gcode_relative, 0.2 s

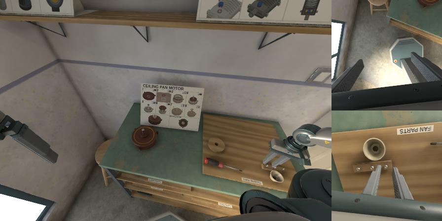R 237 -640 920, 0 0 -100, 68 73 0, 30. L 356 282 1277, 0 0 -100, 0 -100 0, 128. Base. Camera 131 -25 1592, 68 -21 -70, -29 -96 0

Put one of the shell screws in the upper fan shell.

T1 G91 G1 X-0.7 Y-0.9 Z-7.7
